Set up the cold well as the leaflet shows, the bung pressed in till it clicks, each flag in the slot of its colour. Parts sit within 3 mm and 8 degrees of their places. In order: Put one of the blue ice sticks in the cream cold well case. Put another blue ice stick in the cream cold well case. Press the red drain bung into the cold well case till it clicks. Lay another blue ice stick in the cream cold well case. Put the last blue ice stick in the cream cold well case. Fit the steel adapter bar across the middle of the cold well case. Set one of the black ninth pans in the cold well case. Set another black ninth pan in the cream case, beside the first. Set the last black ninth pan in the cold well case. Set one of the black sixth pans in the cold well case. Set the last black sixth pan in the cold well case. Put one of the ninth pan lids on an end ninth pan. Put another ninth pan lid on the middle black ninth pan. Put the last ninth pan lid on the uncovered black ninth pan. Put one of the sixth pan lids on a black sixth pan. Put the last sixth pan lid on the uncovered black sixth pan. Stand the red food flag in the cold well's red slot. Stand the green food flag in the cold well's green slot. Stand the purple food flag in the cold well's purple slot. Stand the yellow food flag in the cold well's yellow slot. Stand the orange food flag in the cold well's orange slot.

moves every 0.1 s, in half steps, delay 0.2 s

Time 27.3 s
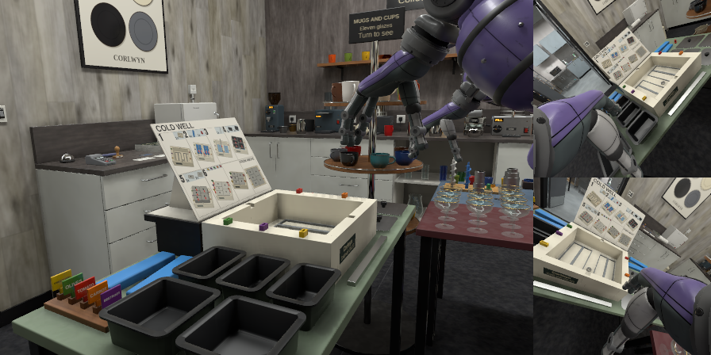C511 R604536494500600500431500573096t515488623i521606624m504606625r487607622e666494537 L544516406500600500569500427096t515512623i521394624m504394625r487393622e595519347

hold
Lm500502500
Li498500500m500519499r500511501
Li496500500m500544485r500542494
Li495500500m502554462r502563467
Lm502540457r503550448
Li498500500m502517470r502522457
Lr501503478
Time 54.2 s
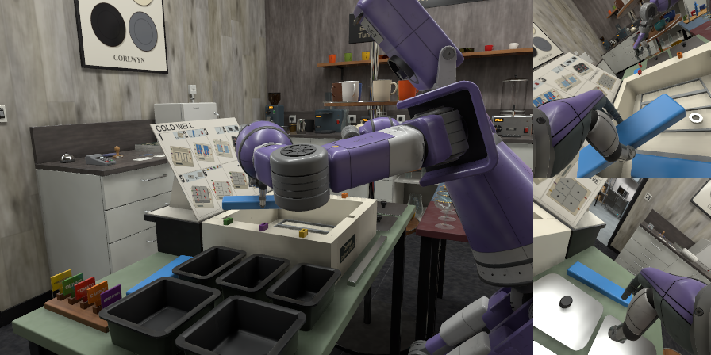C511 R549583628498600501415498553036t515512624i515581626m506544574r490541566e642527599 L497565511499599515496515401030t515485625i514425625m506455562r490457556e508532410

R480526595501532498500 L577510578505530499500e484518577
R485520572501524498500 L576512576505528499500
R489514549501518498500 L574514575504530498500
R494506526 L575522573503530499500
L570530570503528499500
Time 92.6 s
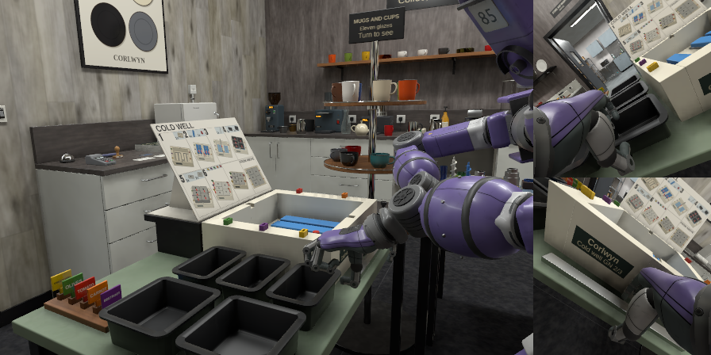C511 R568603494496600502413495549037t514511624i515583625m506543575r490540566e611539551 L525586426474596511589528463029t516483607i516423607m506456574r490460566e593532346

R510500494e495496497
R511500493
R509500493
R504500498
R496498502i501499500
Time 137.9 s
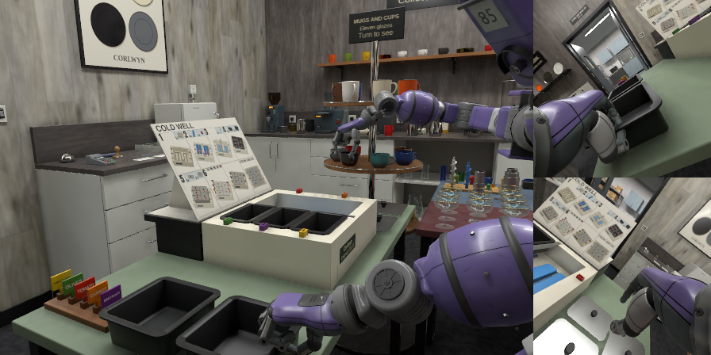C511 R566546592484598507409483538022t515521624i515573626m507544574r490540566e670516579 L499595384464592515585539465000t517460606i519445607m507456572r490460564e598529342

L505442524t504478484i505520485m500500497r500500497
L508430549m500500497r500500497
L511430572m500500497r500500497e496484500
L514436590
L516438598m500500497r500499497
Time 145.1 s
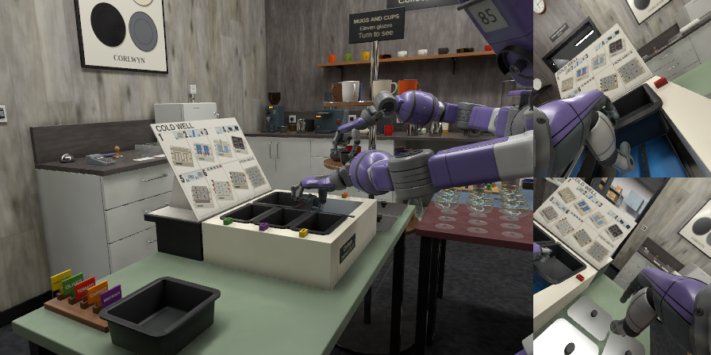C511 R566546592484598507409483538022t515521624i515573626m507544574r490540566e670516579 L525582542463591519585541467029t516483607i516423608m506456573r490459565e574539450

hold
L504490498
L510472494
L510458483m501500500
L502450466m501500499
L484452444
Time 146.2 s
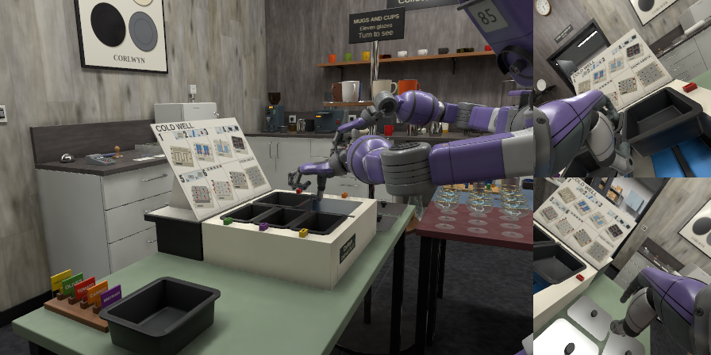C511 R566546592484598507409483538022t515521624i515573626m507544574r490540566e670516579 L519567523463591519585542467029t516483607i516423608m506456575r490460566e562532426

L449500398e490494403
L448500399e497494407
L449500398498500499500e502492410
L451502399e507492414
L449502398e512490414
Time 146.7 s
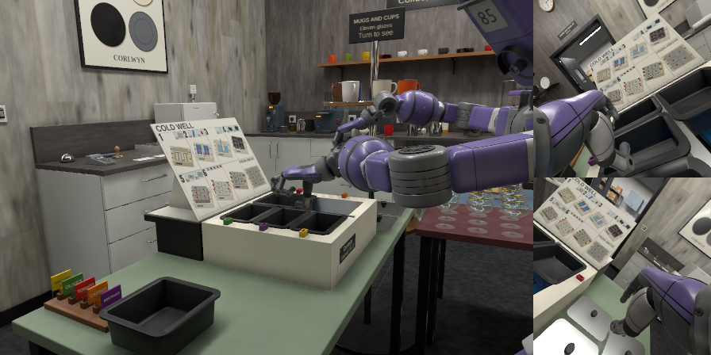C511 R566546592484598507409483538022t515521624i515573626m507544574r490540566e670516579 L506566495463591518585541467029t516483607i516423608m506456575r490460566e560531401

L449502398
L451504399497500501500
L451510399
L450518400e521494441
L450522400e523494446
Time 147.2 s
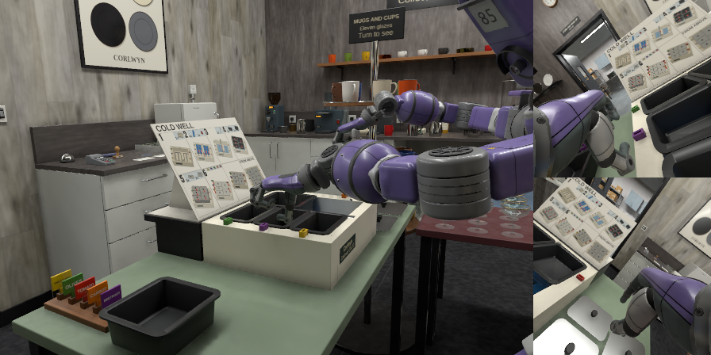C511 R566546592484598507409483538022t515521624i515573626m507544574r490540566e670516579 L493567468463591517585541466029t516483607i516423608m506456575r490460566e565530381

L452520401e520494454
L451524399498500499500e518492462
L451522399
L451522399
L452524404500502500500
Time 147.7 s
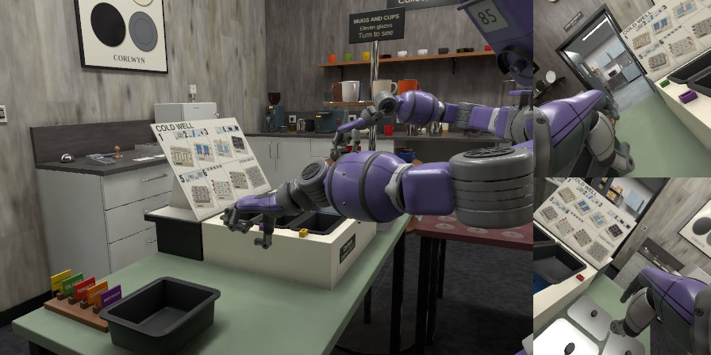C511 R566546592484598507409483538022t515521624i515573626m507544574r490540566e670516579 L480573441463592516585540466029t516483607i516423608m506456575r490460566e570528370

L452526401
L456524411
L462526424497500501500
L466528436
L474532450e498546515
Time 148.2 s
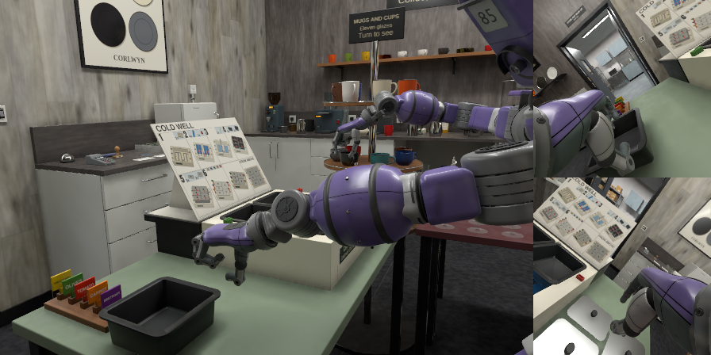C511 R566546592484598507409483538022t515521624i515573626m507544574r490540566e670516579 L468580415464592516585540465029t516483607i516423608m506456575r490460566e570526369

L482532464e503550514
L492524481
hold
hold
hold
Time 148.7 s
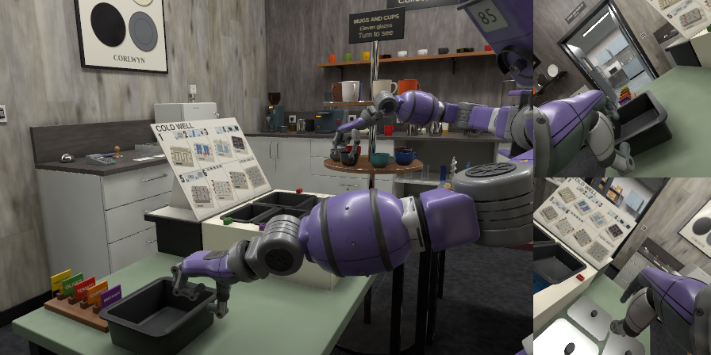C511 R566546592484598507409483538022t515521624i515573626m507544574r490540566e670516579 L463587405464592516585540464029t516483607i516423608m506456575r490460566e570534371

hold
hold
L499500502
hold
hold
hold
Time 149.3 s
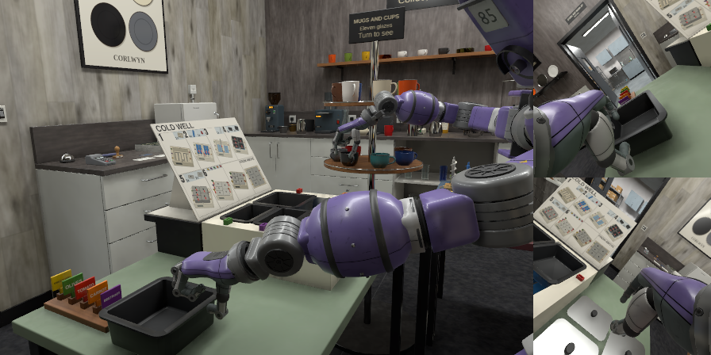C511 R566546592484598507409483538022t515521624i515573626m507544574r490540566e670516579 L463587406463592515585540464029t516483607i516423608m506456575r490460566e570534372

L495514501t501495500i501505500
L489528503
L487536506i501505500
L487534506t500497500i500505500
L489526503t500498500i500505500
L493518500i500505500
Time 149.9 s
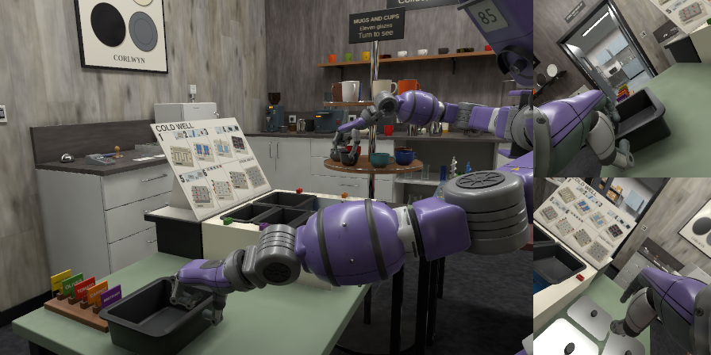C511 R566546592484598507409483538022t515521624i515573626m507544574r490540566e670516579 L461592407464592516585540464021t516479607i517428608m506456575r490460566e568540378

L497510501t501498500i501505500
Lt501497500i501505500
Lt501496500i501505500
Lt500496500i500505500
Lt500496500i500505500
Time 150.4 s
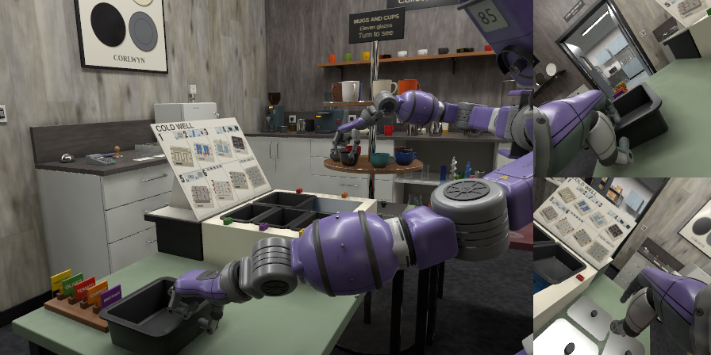C511 R566546592484598507409483538022t515521624i515573626m507544574r490540566e670516579 L460595407463592515585540464012t517474607i518437608m506456574r490460566e568542382

Lt500496500i500505500
Lt500496500i500505500
Lt500496500i500505500
Lt501496500i501505500
Lt500496499i500500499
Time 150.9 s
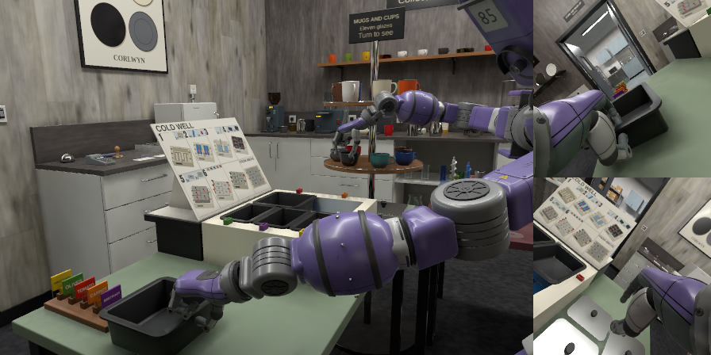C511 R566546592484598507409483538022t515521624i515573626m507544574r490540566e670516579 L460595407463592515585540464003t517468607i518444608m507456574r490460566e568542382

Lt500496499
Lt500496500
Lt500497500
Lt500496500
Lt500500499
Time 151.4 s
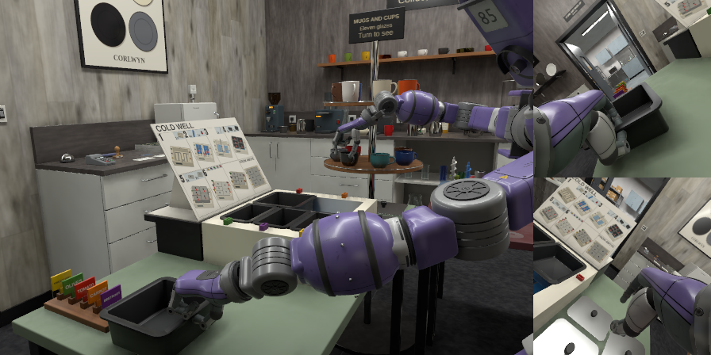C511 R566546592484598507409483538022t515521624i515573626m507544574r490540566e670516579 L460595407463592515585540464000t517461607i519444608m507456574r490460566e568542382

Lt501491494i502509495m500500498r500500499
Lt503483488i504517489m500500497r500500497
Lt504478484i505520485m500500497
L500490500i504519486m500500497r500500497
L500478500t504478484i505520485m500500497r500500497
L505458508m500500497
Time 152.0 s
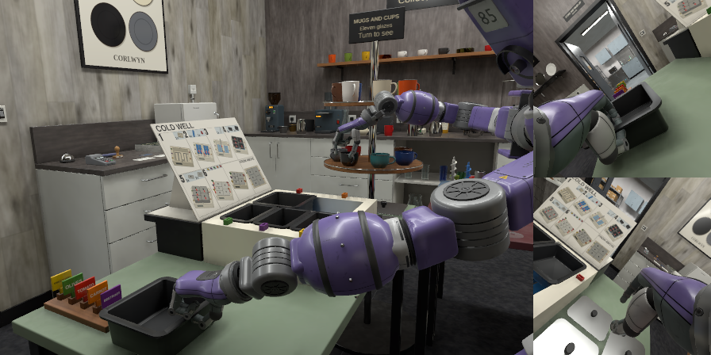C511 R566546592484598507409483538022t515521624i515573626m507544574r490540566e670516579 L460595407464592515585539464000t517461606i519446607m507456570r490460562e568542381

L515444521m500500497r500500497
L527442533
L539452540502500501500m500500497r500499497
L543458545
L549456555503500499500m500500497
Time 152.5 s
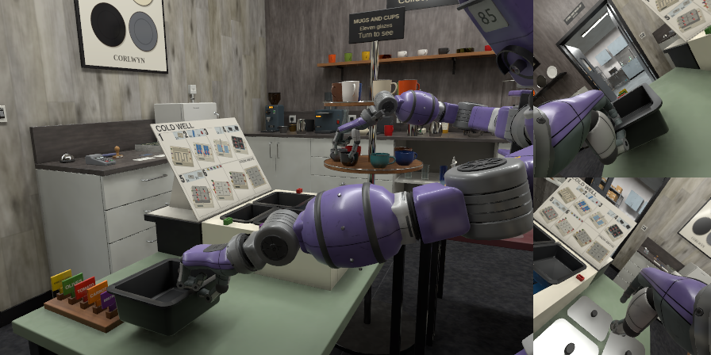C511 R566546592484598507409483538022t515521624i515573626m507544574r490540566e670516579 L466582414463592515584540464000t517461606i519446608m507456566r490459558e569529371

L556450566r500499499
L562446572
L564444573
L564446573m500499499r500499499
L564446576
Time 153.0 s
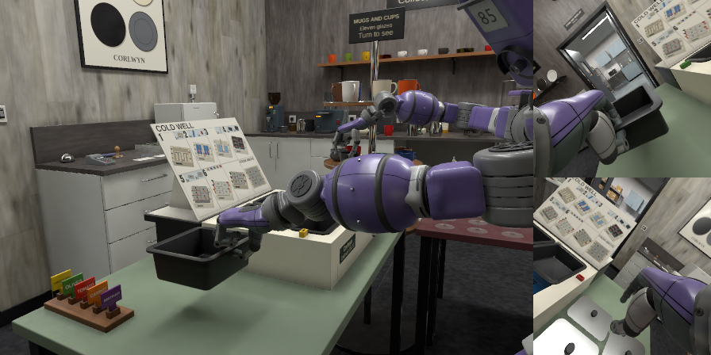C511 R566546592484598507409483538022t515521624i515573626m507544574r490540566e670516579 L481569432463592515585540464000t517460606i519446608m507456563r490458556e573526364

L564454576
L567462579e487490518
L570474581e483490525
L570484581
L570492581
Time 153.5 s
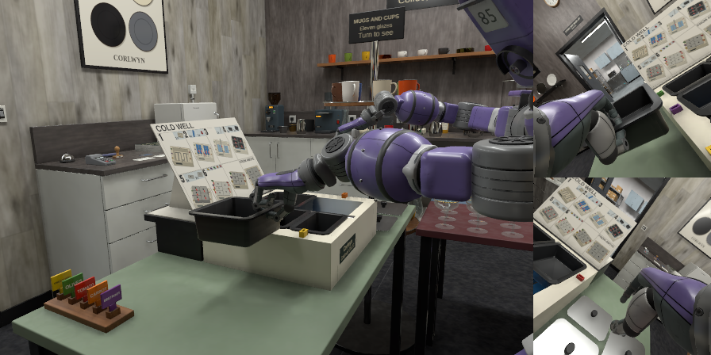C511 R566546592484598507409483538022t515521624i515573626m507544574r490540566e669516579 L500559453463592515585540465000t517460606i519446608m507455563r490457556e571524367

L572496583
L572500583e474506559
L570500581e474504566
L572500583e476508572
L574502584e478508580
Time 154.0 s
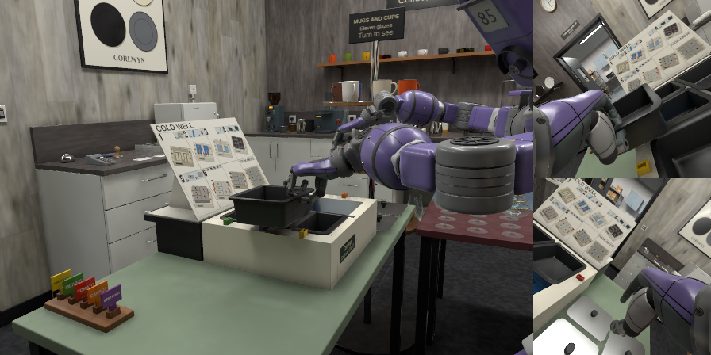C511 R566546592484598507409483538022t515521624i515573626m507544574r490540566e670516579 L517558473464592515585540465000t517460606i519446608m507455563r490457556e564525381

L572502583e481506586
L570502581e486508590
L574504584e491508597
L572504583e498508601
L573504585e505502605
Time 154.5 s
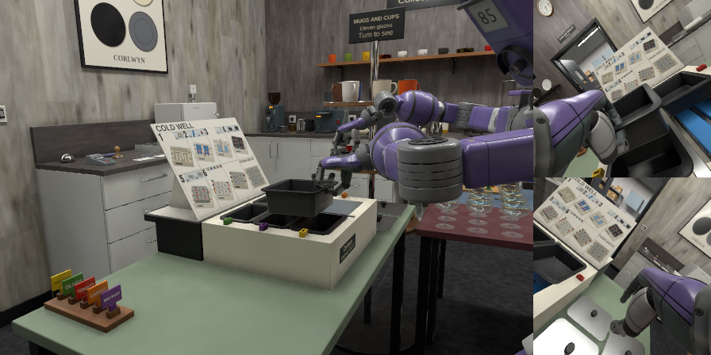C511 R566546592484598507409483538022t515521624i515573626m507544574r490540566e670516579 L538560498464592515585539465000t517460606i519446608m507455563r490457556e560528405

L570504581e511492602
L571504580e518496599
L567510575e525508594
L551514559e523510570
L533518538e517510545
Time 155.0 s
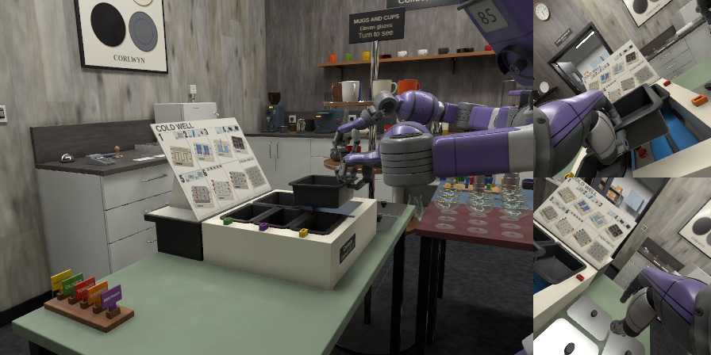C511 R566546592484598507409483538022t515521624i515573626m507544574r490540566e670516579 L556562519464592515585539464000t517460606i519446608m507455563r490457556e563528432

L517514519
hold
hold
L501498498
hold
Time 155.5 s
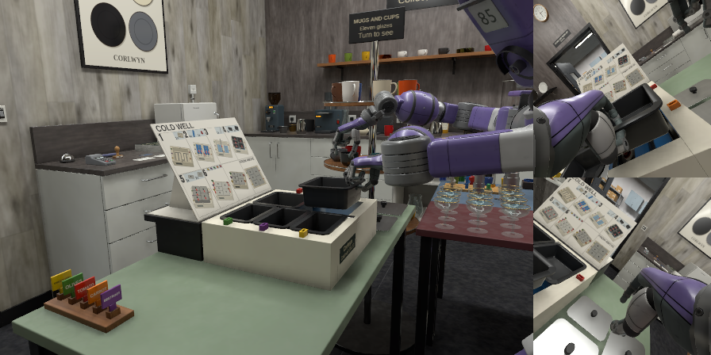C511 R566546592484598507409483538022t515521624i515573626m507544574r490540566e670516579 L559564523464592515585539464000t517460606i519446608m507455563r490457556e565530438

L501514498
L504534498501500498500
L505548496502498497500
L505552496500498496500t505478485i505520483e505526496
L504542498e504518498
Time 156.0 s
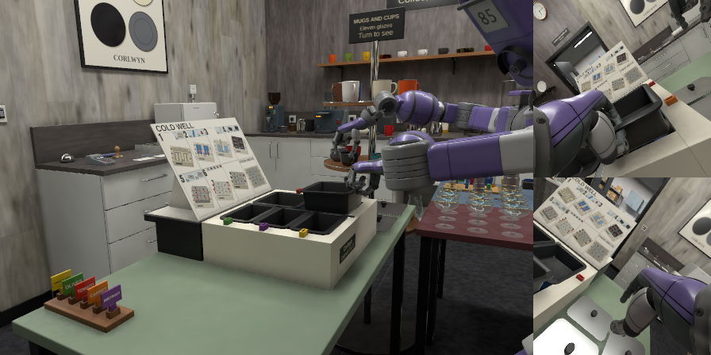C511 R566546592484598507409483538022t515521624i515573626m507544574r490540566e670516579 L560572522466593515586538465000t517460606i519446608m507455563r490457556e566534437

L503524499501500498500e501510498
L502514501501500498500
L500508500498500496500
L500504500497500493500
L497502501497500493500
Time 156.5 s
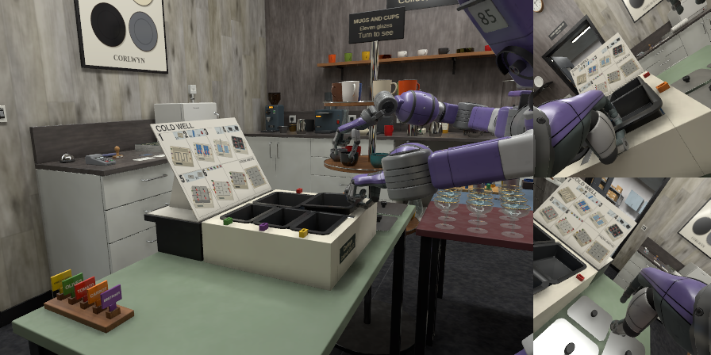C511 R566546592484598507409483538022t515521624i515573626m507544574r490540566e670516579 L560578522468594515587535465000t517460606i519446608m507455563r490457556e567537437

hold
L500500500
L500500500500500500500
hold
L500502500t505480487i505519485
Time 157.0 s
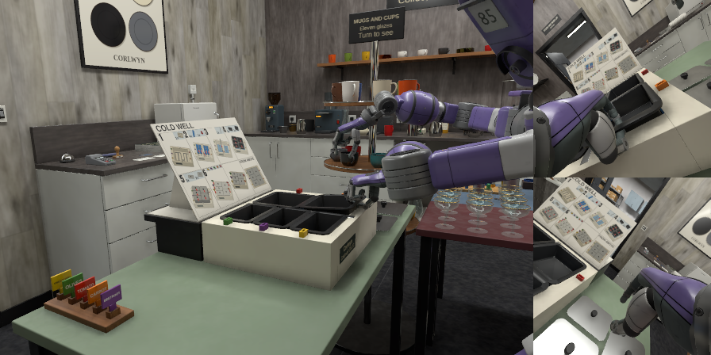C511 R566546592484598507409483538022t515521624i515573626m507544574r490540566e670516579 L560578522472595513588531464000t517460606i519446608m507455563r490457556e567537437

L500500500t502491495i502510494
Lt500501500i500501500
L500498500i500499500
Lt500502500i500498500
L501496498t500503499i500498499
Lt500505500i500497499
L500496500t500511500i499491499m500501505r500502504
